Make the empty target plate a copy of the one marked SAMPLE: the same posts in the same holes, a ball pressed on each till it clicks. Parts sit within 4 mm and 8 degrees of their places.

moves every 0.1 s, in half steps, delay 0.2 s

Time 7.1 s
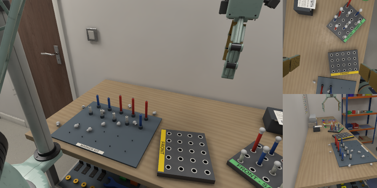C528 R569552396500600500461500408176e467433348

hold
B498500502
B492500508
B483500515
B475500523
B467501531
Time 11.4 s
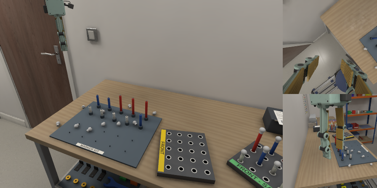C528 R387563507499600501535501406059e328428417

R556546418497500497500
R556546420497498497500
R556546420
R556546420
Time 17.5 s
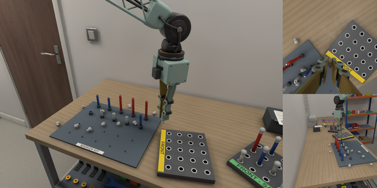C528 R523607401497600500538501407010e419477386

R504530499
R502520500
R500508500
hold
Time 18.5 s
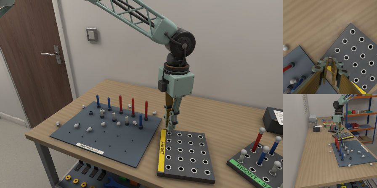C528 R527616401500600500538500407010e421480386

R502510500
R500510502
R500510502
R500510500
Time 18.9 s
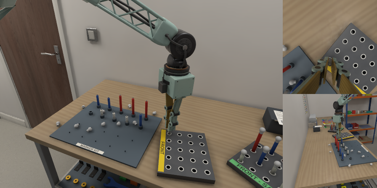C528 R527617401500600500538500407010e422481386

R500512500
R500512500
R500512500
R500510500
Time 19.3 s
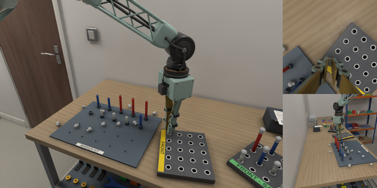C528 R527619401500600500538500407010e422481386

R500508500
hold
hold
hold
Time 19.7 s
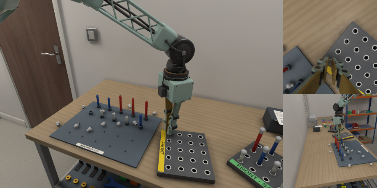C528 R527621401500600500538500407010e423482386

R500500500500500500518
hold
hold
hold
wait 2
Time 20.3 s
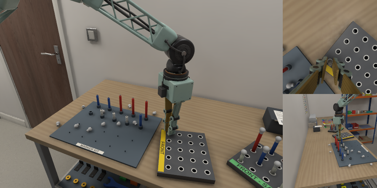C528 R527621401500600500538500407025e423482386

R500494500
R500476500
R498454500
R491434502
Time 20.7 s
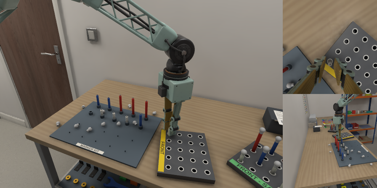C528 R527619401500600500538500407028e422481386

R480426508
R455436521
R432454531
R417474535
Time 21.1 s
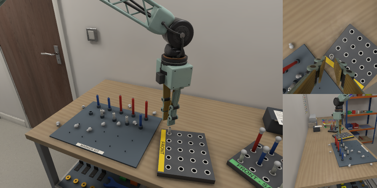C528 R522605403501600500538500407028e414472387

R410488536
R410500538
R408504540
R410510538
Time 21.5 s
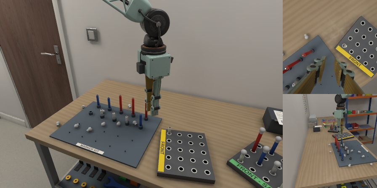C528 R505601410502600500538499407028e404461389

R414518537
R428526530
R444528523
R468530514
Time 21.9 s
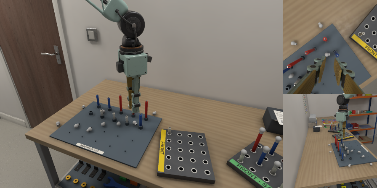C528 R484605419502600500538499407028e391451394

R484528507
R496522501
R500512500
R500506500
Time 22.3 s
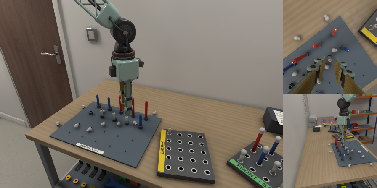C528 R479611421501600500538499407028e391452396

hold
R500500500
hold
hold
R500502500
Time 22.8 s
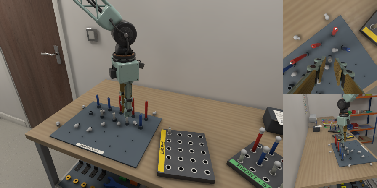C528 R479612421500600500538500407028e391452396

R500512500
R500526500500502500500
R500532500
R500532500
R500524500
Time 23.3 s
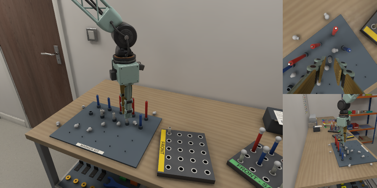C528 R479616421500600500537500407028e394454397

R498518500
R498510500
R500506500
hold
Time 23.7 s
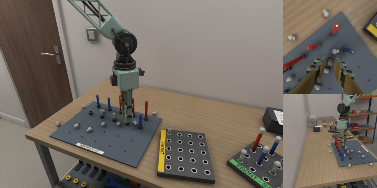C528 R479620421500600500537500407028e396456397

hold
R500500500500500500472
hold
hold
hold
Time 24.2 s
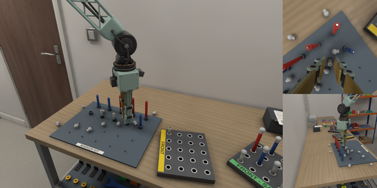C528 R479621421500600500537500407028e396456397

hold
hold
R500486500
R500462500
